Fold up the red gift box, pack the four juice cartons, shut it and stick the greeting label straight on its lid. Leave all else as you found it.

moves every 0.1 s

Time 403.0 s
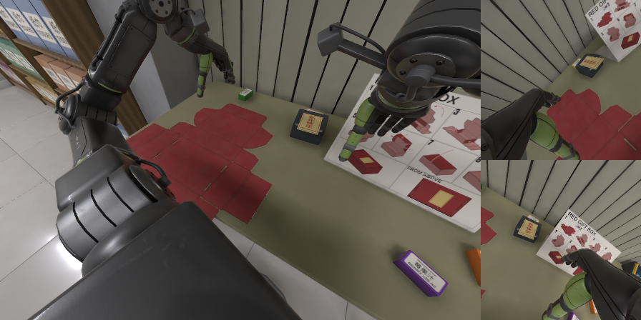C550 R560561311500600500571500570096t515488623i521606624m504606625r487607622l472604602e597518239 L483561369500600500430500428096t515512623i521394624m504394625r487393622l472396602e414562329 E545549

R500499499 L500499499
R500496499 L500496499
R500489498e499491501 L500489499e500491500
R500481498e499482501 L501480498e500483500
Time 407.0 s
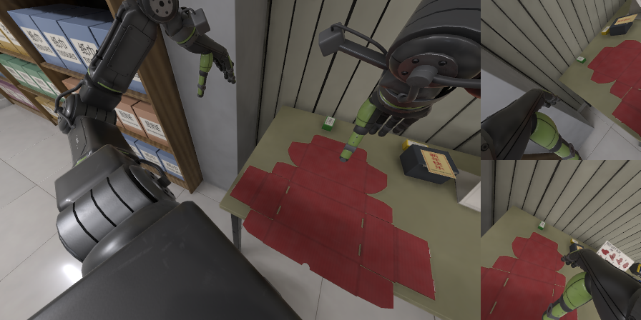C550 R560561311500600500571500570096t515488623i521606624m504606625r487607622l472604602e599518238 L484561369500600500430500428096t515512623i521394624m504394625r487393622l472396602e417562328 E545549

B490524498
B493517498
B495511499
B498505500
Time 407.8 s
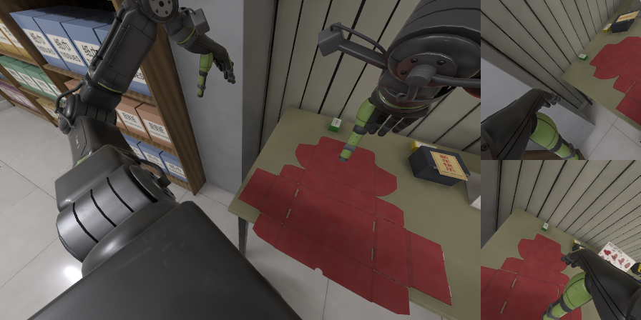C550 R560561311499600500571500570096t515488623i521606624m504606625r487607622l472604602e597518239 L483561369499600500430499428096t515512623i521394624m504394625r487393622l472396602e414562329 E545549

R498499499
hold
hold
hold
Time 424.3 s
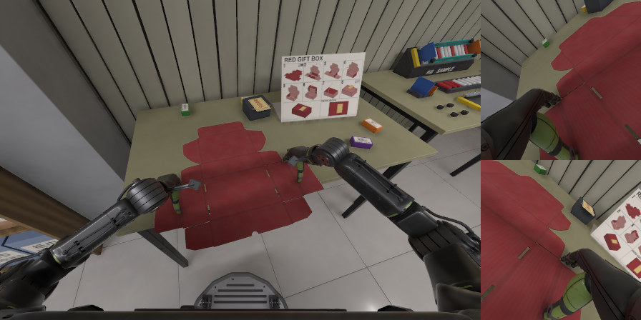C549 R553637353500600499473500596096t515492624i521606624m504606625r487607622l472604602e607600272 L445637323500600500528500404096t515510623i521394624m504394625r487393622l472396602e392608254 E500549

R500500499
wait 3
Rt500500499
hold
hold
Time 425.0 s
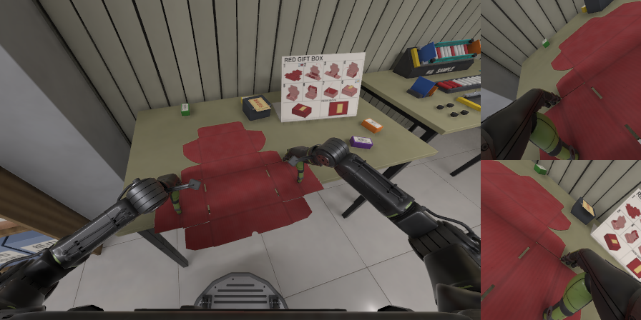C549 R553637353500600500473500596096t515492623i521606624m504607625r487607622l472604602e607600272 L445637323500600500528500404096t515510623i521394624m504394625r487393622l472396602e392608254 E500549

Rt501501501
Rm500499500
hold
hold
Rt500500499
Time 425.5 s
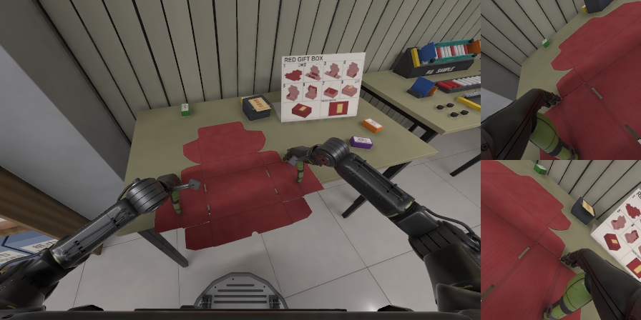C549 R553637353500600499473501596096t516492624i521606624m504606625r487607622l472604602e608600272 L445637323500600500528500404096t515510623i521394624m504394625r487393622l472396602e392608254 E500549

hold
hold
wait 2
Lt500498500
Rm500501500
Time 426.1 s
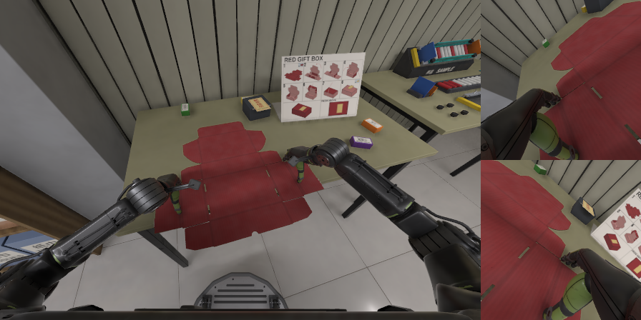C549 R553637353500600500473500596096t516491623i521606624m504606625r487607622l472604602e608600271 L445637323500600500528500404096t515509623i521394624m504394625r487393622l472396602e392608254 E500549

hold
Lt500498501
hold
hold
hold
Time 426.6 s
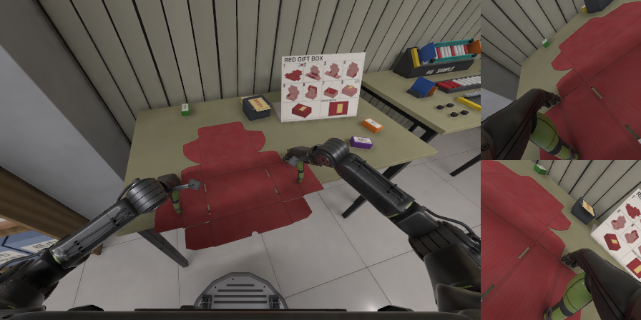C549 R553637353500600500473500596096t515491623i521606624m504607625r487607622l472604602e608600272 L445637323500600500528500404096t516509623i521394624m504394625r487393622l472396602e392608254 E500549

hold
Lt499499500
hold
Rm500499500
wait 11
Rm501500501 Lt500498500
hold
hold
Rt500498501
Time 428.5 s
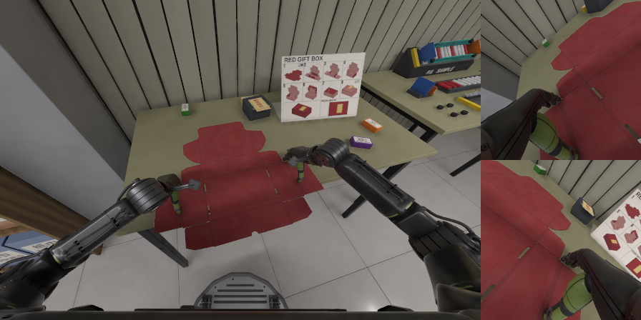C549 R553637353500600500473500596096t516491623i521606624m504607626r487607622l472604602e608600272 L445637323500600500528500404096t515509623i521394624m504394625r487393622l472396602e392608254 E500549

Rt500497501 Lt500499500
Rt500497500
hold
Rt500499499m500500499
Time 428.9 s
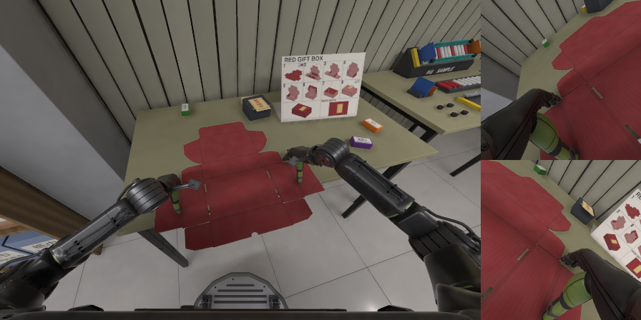C549 R553637353500600500473500596096t516488623i521606624m505606626r487607622l472604602e608600271 L445637323500600500528500404096t516509623i521394624m504394625r487393622l472396602e392608254 E500549

Rt499499499
Rm499500499
hold
hold
Rt500499500
Rm500499501
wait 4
Rt499498499
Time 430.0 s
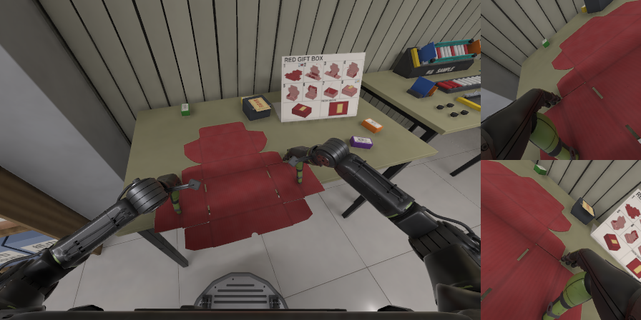C549 R553637353500600500473500596096t515487622i521606624m504606625r487607622l472604602e608600271 L445637323500600500528500404096t516510623i521394624m504394625r487393622l472396602e392608254 E500549

Rt499497499
Rt499496498
Rt500500501
Rt501503501
hold
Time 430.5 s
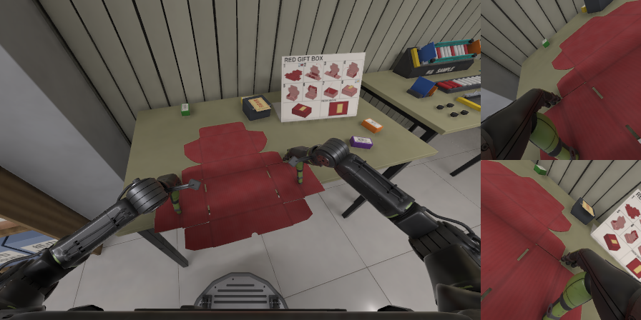C549 R553637353500600500473500596096t515486622i521606624m504606625r487607622l472604602e608600271 L445637323500600500528500404096t516510623i521394624m504394625r487393622l472396602e392608254 E500549

hold
Rt500502501
Lt499498500
Rm500499500
hold
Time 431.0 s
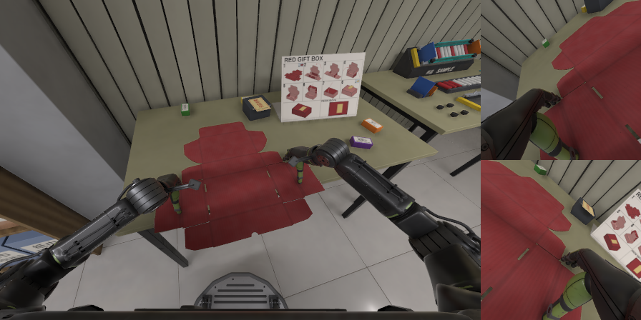C549 R553637353500600500473500596096t515487623i521606624m504607625r487607622l472604602e608600271 L445637323500600500528500404096t515509622i521394624m504394625r487393622l472396602e392608254 E500549

Lt499498501
hold
Rt500502501
hold
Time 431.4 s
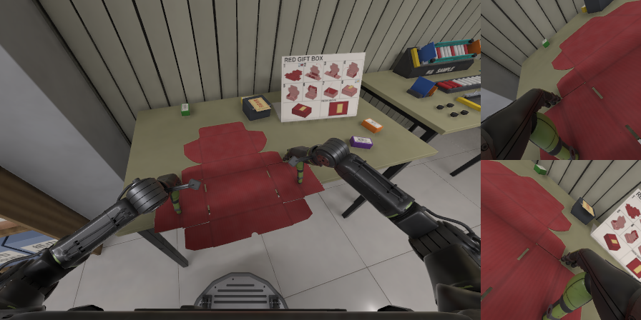C549 R553637353500600500473500596096t515487623i521606624m504606625r487607622l472604602e608600271 L445637323500600500528500404096t515509623i521394624m504394625r487393622l472396602e392608254 E500549

hold
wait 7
Rt501502500
hold
hold
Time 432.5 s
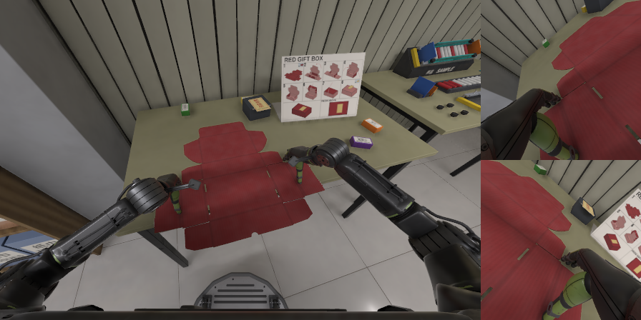C549 R553637353500600500473500596096t515488623i521606624m504606625r487607622l472604602e608600271 L445637323500600500528500404096t515509623i521394624m504394625r487393622l472396602e392608254 E500549

hold
Rt500499500
Rt500497499
Rt499495498
hold
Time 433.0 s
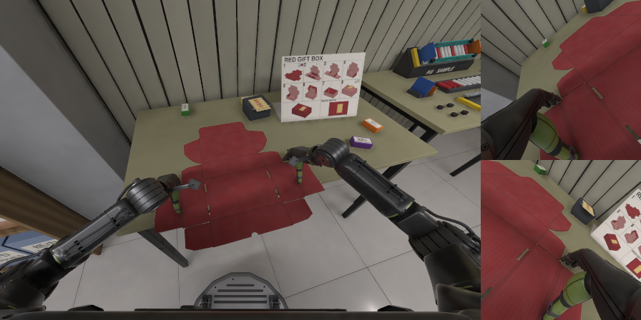C549 R553637353500600500473500596096t515486622i521606624m504606625r487607622l472604602e608600271 L445637323500600500528500404096t515509623i521394624m504394625r487393622l472396602e392608254 E500549

Rt500500501
Rt500503502
Lt500499500
Rt500502501
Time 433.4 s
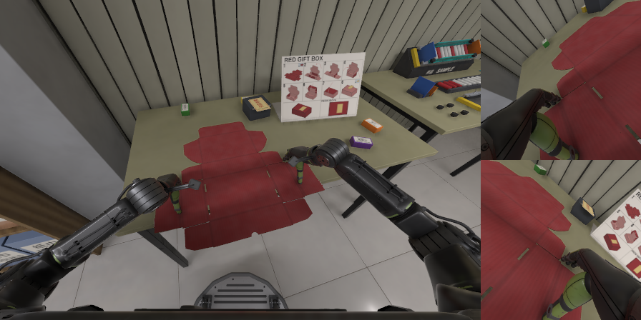C549 R553637353500600500473500596096t515486622i521606624m504606625r487607622l472604602e608600271 L445637323500600500528500404096t515509623i521394624m504394625r487393622l472396602e392608254 E500549

Rt500502501
hold
Rt500502501
hold
Rt500502501
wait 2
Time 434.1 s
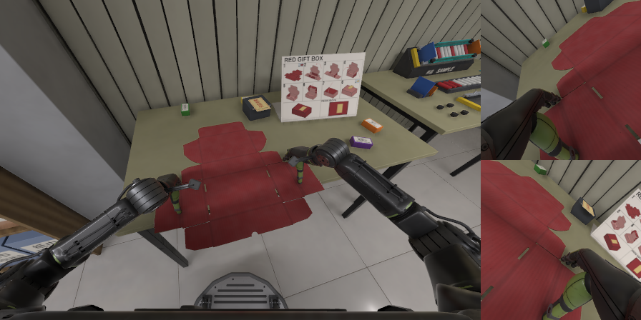C549 R553637353500600500473500596096t515487623i521606624m504606625r487607622l472604602e608600271 L445637323500600500528500404096t515510623i521394624m504394625r487393622l472396602e392608254 E500549

R499494500t501502501 L500494500
R499486501 L499487501
R490481495500499500500 L497481504498500495500t500501500
R479482485500498500500t500499500m500501500 L494478506495500489500t500503500
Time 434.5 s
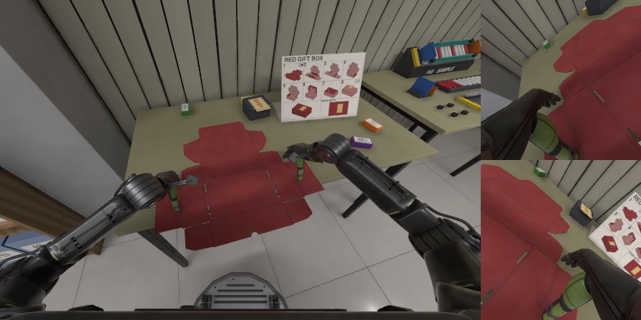C549 R551633352500600499472500596096t516489624i521606624m504606625r487607622l472604602e607599273 L444633324503600499528498404096t515509623i521394624m504394625r487393622l472396602e391607256 E500549

R465488473500497500500 L490480508493500483500
R455495465500496500500t499499500 L488485509490499477500
R450499460500495500500 L487488510488499474500t500501500
R449500459500495500500 L487488511489499473500
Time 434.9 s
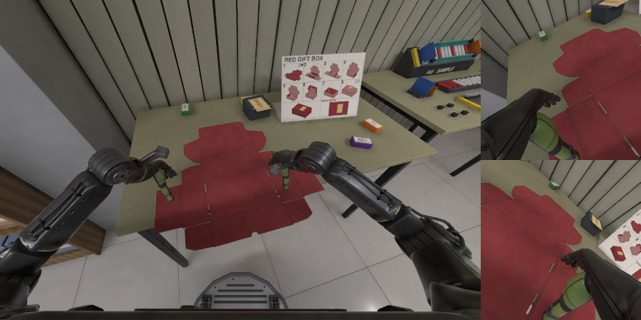C549 R533630339500600500467500594096t515489623i521606624m504607625r487607622l472604602e602603274 L441625328535592485525476406096t515512623i521394624m504394625r487393622l472396602e387602254 E500549

R449499459500495500500t500499500 L488488511489499473500
R450499460500495500500 L489489510488499473500
R451499460500494500500 L490490509489499474500
R451499460499494500500 L490490509489499474500
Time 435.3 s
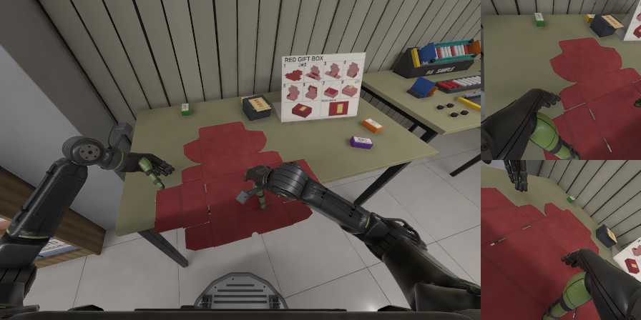C549 R511630321500600500459500591096t515488623i521606624m504607625r487607622l472604602e588611277 L437620332569567473512453413096t515513623i521394624m504394625r487393622l472396602e387602254 E500549

R456499464499496500500 L491490510488499473500
R465499471500497500500e468508506 L491490510488499473500
R479499482 L492491509488500474500
R493499493500499500500 L492491509489500474500
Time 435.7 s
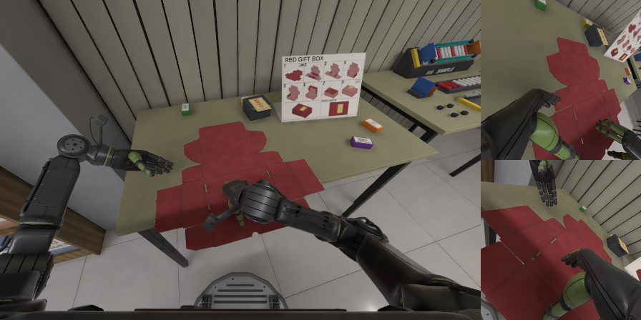C549 R495629309500600500455500589096t515488623i521606624m504607625r487607622l472604602e575615280 L434614336590527465489437423096t515512623i521394624m504394625r487393622l472396602e392605260 E500549

L493491509489499474500
L493491509488499474500
L494493508489499475500
L494496507490499477500
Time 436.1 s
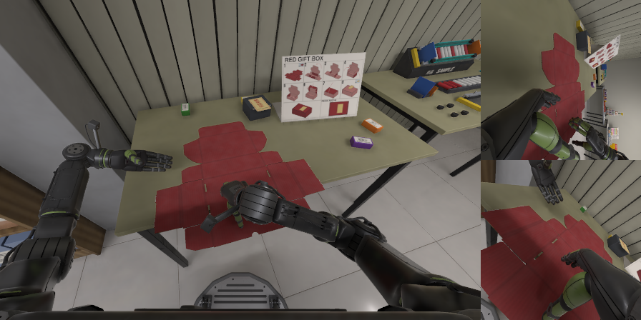C549 R495630309500600500455500589096t515488623i521606624m504607625r487607622l472604602e574615280 L430609341593484466464435433096t515512623i521394624m504394625r487393622l472396602e398606267 E500549

L496507505492500484500
L499519502496500492500
L501522500498500497500
L501518499
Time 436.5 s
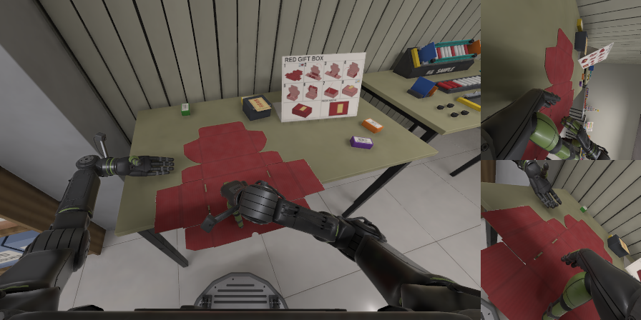C549 R495630309500600500455500589096t515488623i521606624m504607625r487607622l472604602e574615279 L428615342588466468453437438096t515512623i521394624m504394625r487393622l472396602e403607272 E500549

L501511499
hold
hold
hold
hold
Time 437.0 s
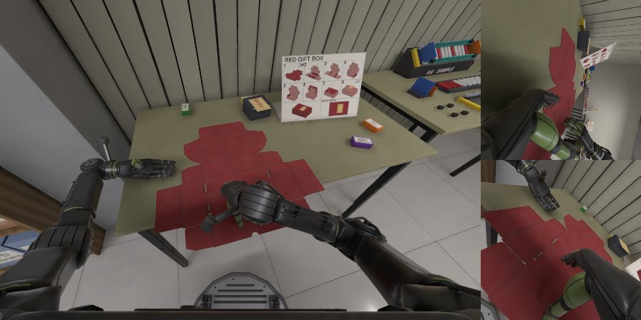C549 R495630309500600500455500589096t515488623i521606624m504607625r487607622l472604602e574615280 L428618342589466468454436438096t515512623i521394624m504394625r487393622l472396602e404607273 E500549

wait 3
Ri500501500
Rt500495498i500507497m500503498r500501499
Rt498487494i500515492m500511494r500507496l500503498
Rt498481488i500521486m500518488r500514492l499509493
Rt498482486i500519485m500519486r500516490l498517486
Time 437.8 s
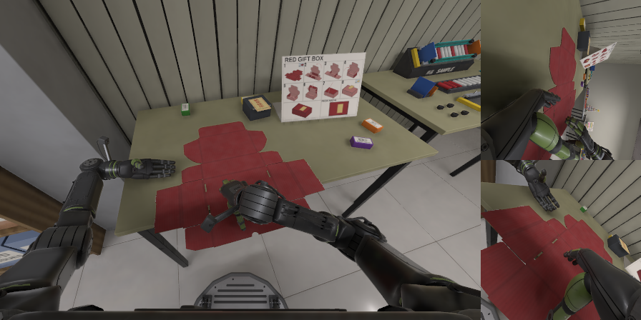C549 R495630309500600500455500589096t514472615i521622616m504620617r487617616l472609599e574615280 L428618342589466468454436438096t515512623i521394624m504394625r487393622l472396602e403607273 E500549

Rt498488490r500516488l498518483
Rt500494494m500507494l498513487
Rt502497497r500507494
Rt502499498r500503497l499503497
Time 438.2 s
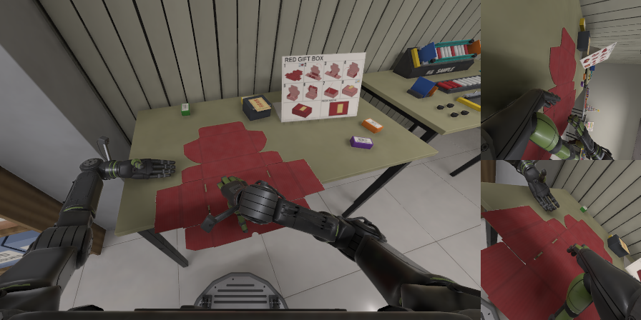C549 R495630309500600500455500589096t514464607i521629607m504630609r487630606l470624585e574615280 L428618342589466468454436438096t515512623i521394624m504394625r487393622l472396602e403607273 E500549

R501501499t502506505i500495504m500495504r500494504l502495505
R501503499t501510508r500494505l502495505 L501499498
R501506499i500495504m500495504l502495506 L501499498501499500500
R501509499t500502502i500496504m500495504r500496504
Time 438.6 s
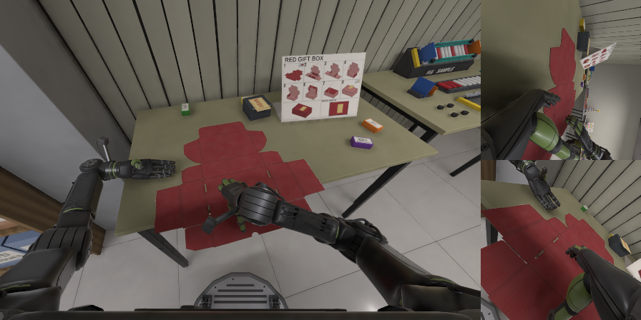C549 R495632308500600500455500589096t515473614i521624612m504625613r487624610l472617592e575616279 L428618342589466469454437438096t515512623i521394624m504394625r487393622l472396602e403607272 E500549

R500511500500499500500t500499500i500496504m500495504r500496503
R500511500t500499500i500496503 L501498499
R500511499502500501500t500502501
R501510498505500502500i500496502m500499501
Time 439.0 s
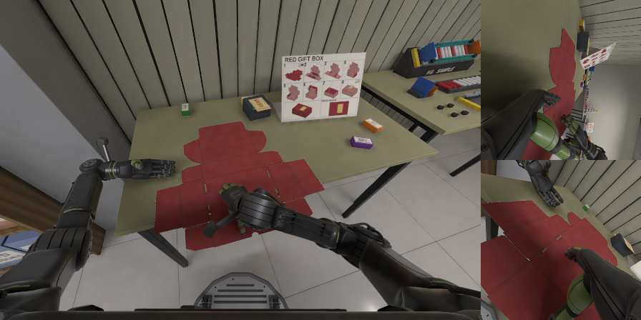C549 R495637309500600501454498589096t515473614i521620615m504620617r487621613l472617592e577617276 L428618342589466469454437437096t515512623i521394624m504394625r487393622l472396602e403607272 E500549

R501508498509500503500t500499499i500499500
R501507497514500504500t499500500
R501506497517500505500t500501501
R502506497517500505500i500501500
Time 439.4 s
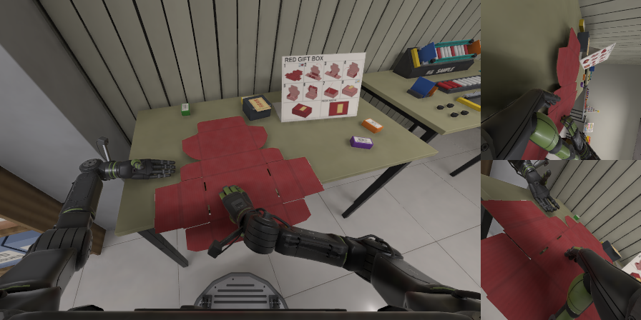C549 R495640309494597522455477586096t515473614i521619615m504620617r487621613l472617592e582619269 L428618342589466469454437437096t515512623i521394624m504394625r487393622l472396602e403607272 E500549

R502506497518500505500e514504481 L503499500
R501505498518500505500m500501499e512503482 L507499501
R501505498516500505500t499501500 L515498503
R501504498511500503500 L527498506
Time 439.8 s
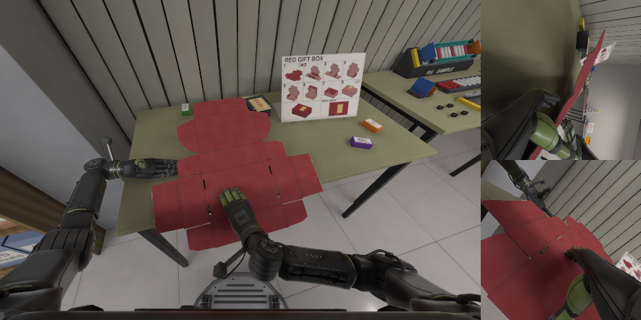C549 R495642309488588545457454578096t515473615i521620615m504621616r487621613l472617592e587621261 L433618343589466469454437437096t515512623i521394624m504394625r487393622l472396602e405608272 E500549

R501502499506500502500 L536498508
L539498509
Rt500501501 L539499509
R501499500498500499500 L534499508
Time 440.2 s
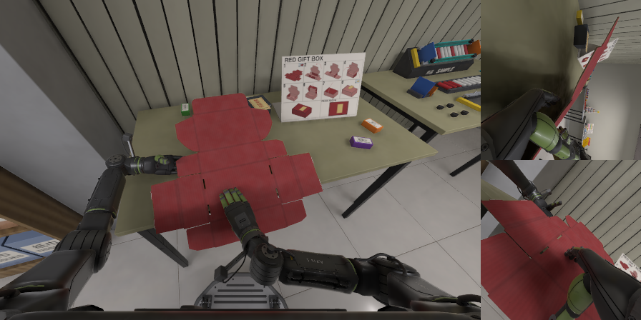C549 R495643309487587547457452577096t515474615i521620615m504621616r487621613l472617592e588622259 L449618348589466469454437438096t515512623i521394624m504394625r487393622l472396602e411612273 E500549

R501498501494500498500 L527498506
R500497502489500497500 L515498504
R500496501486500496500
R500496501484500496500
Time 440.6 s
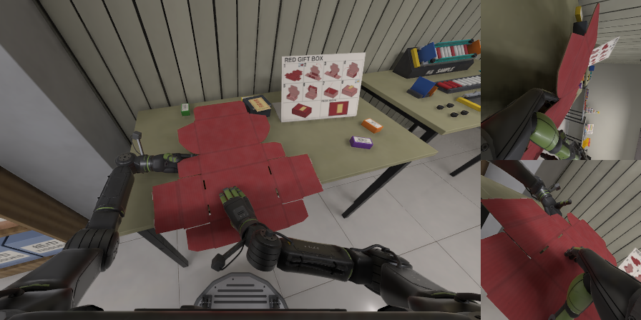C549 R495642309491595531455468584096t515474615i521620615m504621616r487621613l472617592e585621264 L455618350589466469454437438096t515512623i521393624m504394625r487393622l472396602e415614274 E500549

R499498501484500496500m500499501 L500499499
R500500501485500495500e489494519
R501503501486500495500t500500499 L501498499i501504501
R501506502485500495500t500499499 L501498497503501499500i501505502
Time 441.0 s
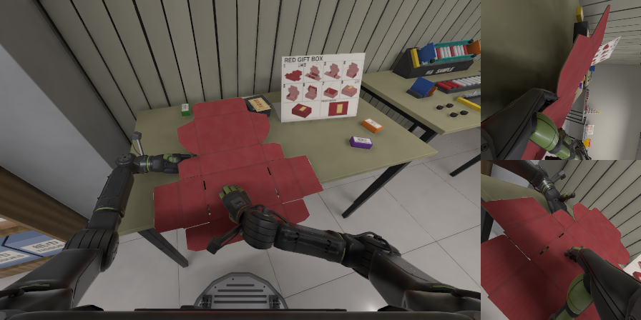C549 R494640309496599514454486588096t515475615i521620615m503622614r487621613l472617592e581619271 L454619350589467469455437437096t515513623i520389622m504393625r487393622l472396602e414614274 E500549

R501508502485500495500m502498503 L502497495508503499500i501507503
R501510501488500496500m502498504 L502497491514505499500i501509503
R501511500490500496500 L503497488518507499500i501510504
Rm502498505 L503498486519508499500i501510504
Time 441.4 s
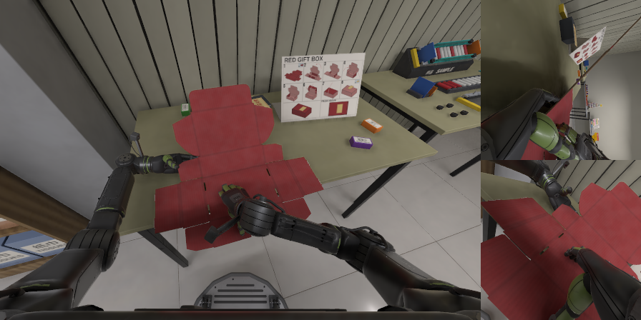C549 R494639309498600505454495589096t515473614i521620615m503622615r487621613l472617592e578618274 L455619345586475456450451429096t515513623i520393624m504393625r487393622l472396602e415614274 E500549

Rm502497505 L503498487519507500500m500502501
L503499489516506500500i502507502
Rm503496504 L502499492511504499500
Li502506502
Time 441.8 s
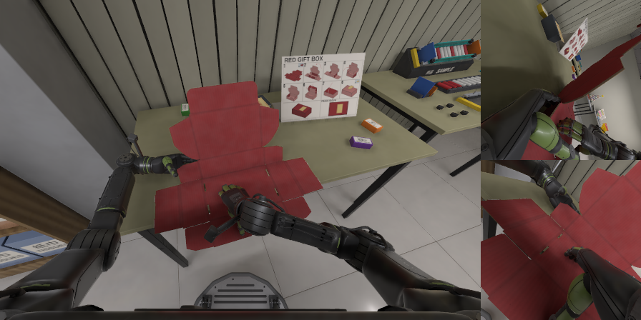C549 R494640309498600504454495589096t515473614i521620615m504622616r487621613l472617592e578618275 L455620341583485447445464424096t515512623i521395624m503394625r487393622l472396602e415614274 E500549

Lm501501500
hold
Rt500501501m502495504
Li502505502
Lm501501501
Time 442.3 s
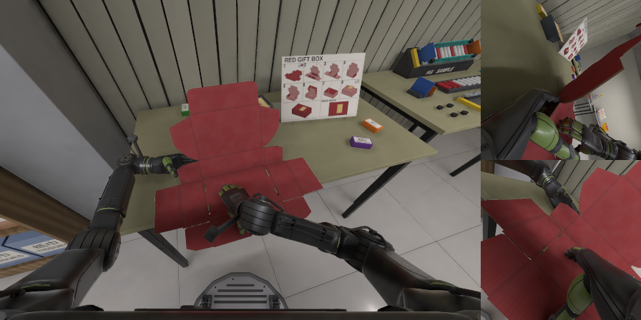C549 R494639309498600504455495589096t515473615i521620615m504622617r487621613l472617592e578618275 L455620341583485447445464424096t515512623i521395625m504394625r487393622l472396602e415614274 E500549

Rm502494503 L501497498501501499500
R501510499495499498500t501501500 L502497497504502500500i502504501
R501511499496499498500 L502498495509504500500m501501500
R502511498497499499500 L502498491514506501500i502502501
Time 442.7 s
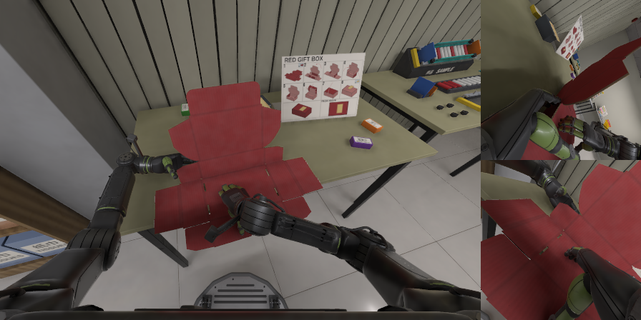C549 R494640310497600506454494589096t515474614i521620615m504621616r487621613l472617592e578618274 L455620340582490443443470423096t515512623i521398625m504395626r487393622l472396602e415614275 E500549

R502512498498499499500 L502498488519507501500
R501512498498499499500 L502499488521508502500i501500500m501499500
R501512498498499500500 L503501488522509503500
R501512498498499500500t499501501 L503501489522510504500i501501501
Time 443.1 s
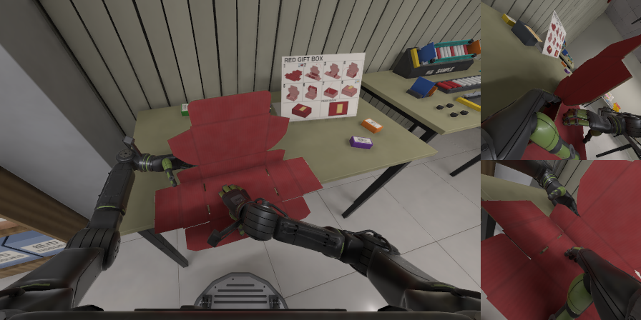C549 R494641310495599510454489588096t516474614i521620615m504621616r487621613l472617592e580618272 L456621335575513435435491424096t515512623i522396625m505393626r487393622l472396602e415614275 E500549

R501512498 L503502489521510504500m500501500
Rm502494503 L503502489521511505500
R501511498496499498500t499501501 L503503490521511506500m499501500
L504503491520511506500i500502501e491495500
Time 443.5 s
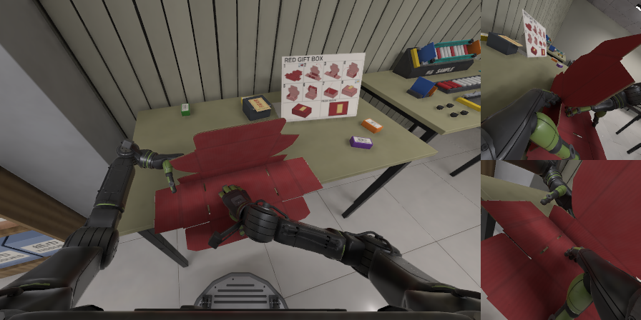C549 R494641310494599511454488588096t516473615i521620615m504621616r487621613l472617592e581619271 L456623331562540433425507434096t515512623i522395624m504393625r487393622l472396602e414613275 E500549

L505502491519512507500e488493500
L505502491519512508500e492495501
L505502491519512508500i501501500m501501500e495497500
Rt498502501m503494504 L506503491519511509500
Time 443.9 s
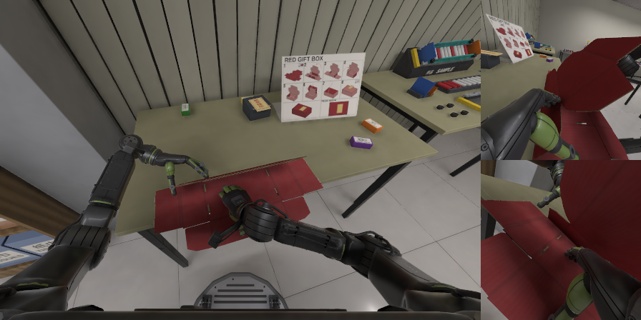C549 R494641310494599510453488588096t516473615i521620615m503621616r487621613l472617592e581619272 L457625328545565439414513451096t515512623i521397625m504394625r487393622l472396602e410610275 E500549

L505504491519509510500
L504504492516507508500i501498499
Rt498502500 L503503494512506506500i502496499
L502503495507504504500
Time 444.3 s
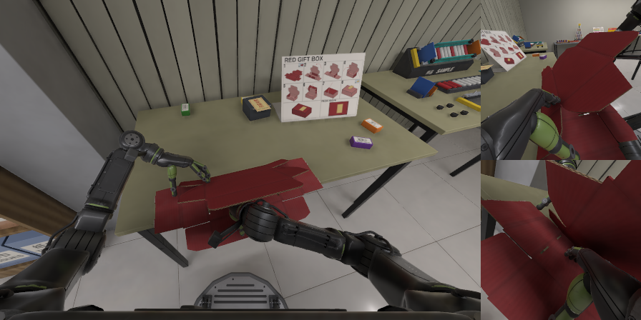C549 R494641310494599510454488588096t515474615i521620615m504621617r487621613l472617592e581619272 L458627327532581452409513461096t515512623i520396625m504394625r487393622l472396602e408611273 E500549

Rm503494503 Li502496499m501500501
L502503496500502501500i503497499
hold
R501509499m503493503
L503504496m501502501
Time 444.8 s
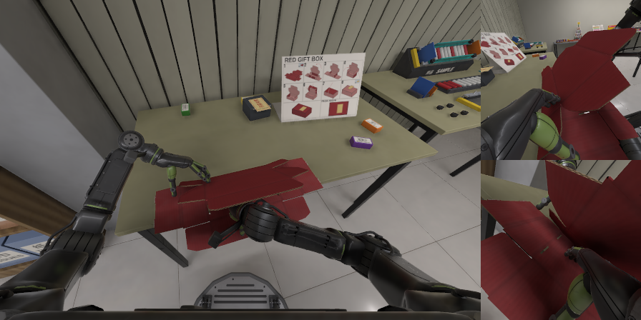C549 R494641310494599510454489588096t515474615i521620615m504621616r487621613l472617592e581619272 L458627327532582453409514462096t515512623i521395624m504392625r487393622l472396602e408611273 E500549

Rt499500501 L504505496
L504506495
Li502497499m501502501
L503506495
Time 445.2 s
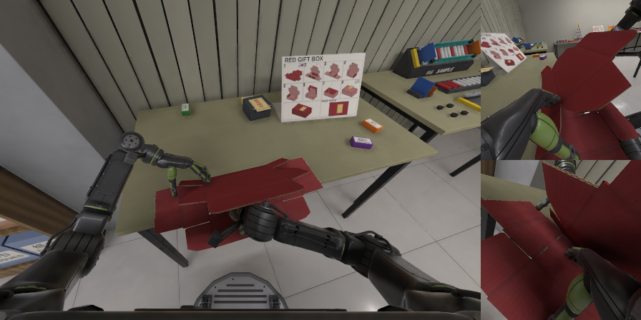C549 R494641310495599510454489588096t515473615i521620615m504620616r487621613l472617592e581619272 L458627327533582454409514461096t515512623i522394624m504393625r487393622l472396602e408611272 E500549

hold
Rm504494503 L503506495
Rt498502500 Lm501503501
Li499501500
hold
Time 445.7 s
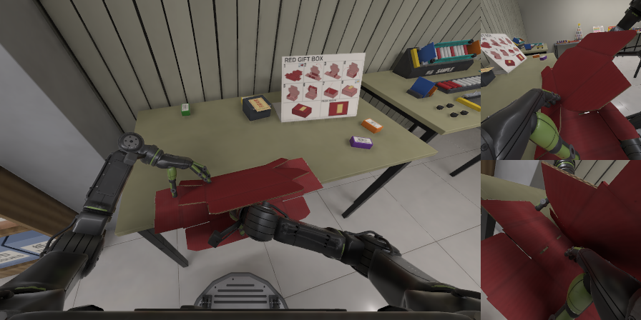C549 R494641310495599510454489588096t515473614i521620615m504620616r487621613l472617592e581619272 L458628327533582454409515461096t515513623i523392624m504393625r487393622l472396602e408611272 E500549

hold
L502504497494502501500i499501501m501503502
L501503499489500498500i499502501
L500501502484497495500
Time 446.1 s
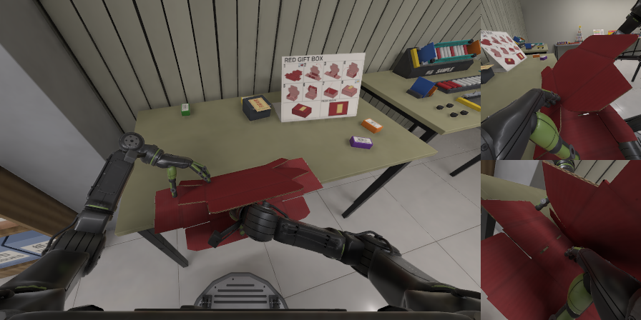C549 R494641310494599510454489588096t515474614i521620615m504621616r487621613l472617592e581619272 L458627327536578449410515459096t515513623i521393624m504393625r487393622l472396602e408611273 E500549

Rm503493504 L498499504479494493500
L497498506477492491500
Rt499501501 L496498508477489490500
L495497508477488491500
